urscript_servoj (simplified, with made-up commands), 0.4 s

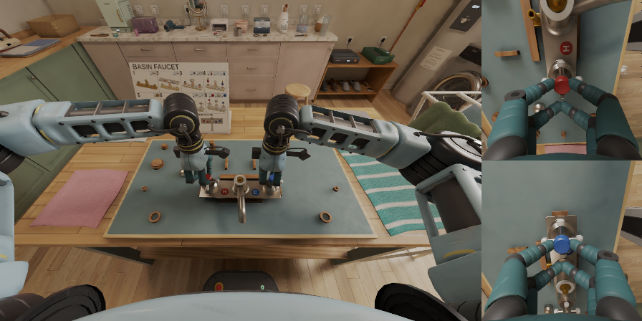R joints 82 36 -80 115 -94 98 83, 399 -85 117, 0 0 -100, -100 8 0, 17, tips 18 -16 130, 19 17 131, -19 6 126, -19 -4 126. L joints 102 42 -101 117 -83 83 -111, 402 116 119, 0 0 -100, -100 8 0, 16, tips 20 16 130, 19 -16 131, -19 -5 126, -19 4 126. Torso joints 700. Base. Head 0 51. Camera 130 -2 534, 63 0 -78, 0 -100 0
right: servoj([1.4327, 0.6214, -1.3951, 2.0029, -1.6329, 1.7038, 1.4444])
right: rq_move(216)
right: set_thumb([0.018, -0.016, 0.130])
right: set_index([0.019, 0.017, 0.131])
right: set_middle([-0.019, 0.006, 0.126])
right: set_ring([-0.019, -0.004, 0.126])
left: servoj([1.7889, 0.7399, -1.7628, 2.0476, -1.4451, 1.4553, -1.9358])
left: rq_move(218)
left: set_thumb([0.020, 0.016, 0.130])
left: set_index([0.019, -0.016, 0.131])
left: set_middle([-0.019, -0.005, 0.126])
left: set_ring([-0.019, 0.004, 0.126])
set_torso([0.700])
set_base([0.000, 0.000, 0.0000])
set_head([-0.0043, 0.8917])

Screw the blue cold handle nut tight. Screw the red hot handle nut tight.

right: servoj([1.4356, 0.6147, -1.3952, 1.9980, -1.6323, 1.7086, 1.4570])
right: rq_move(250)
right: set_thumb([0.019, 0.012, 0.115])
right: set_index([0.016, -0.027, 0.098])
right: set_middle([-0.019, -0.023, 0.105])
right: set_ring([-0.019, 0.024, 0.105])
left: servoj([1.7736, 0.7427, -1.7491, 2.0290, -1.4501, 1.4685, -2.2098])
left: rq_move(255)
left: set_thumb([0.018, -0.014, 0.113])
left: set_index([0.020, 0.027, 0.098])
left: set_middle([-0.019, 0.025, 0.103])
left: set_ring([-0.019, -0.026, 0.103])
set_base([0.000, 0.000, -0.0005])
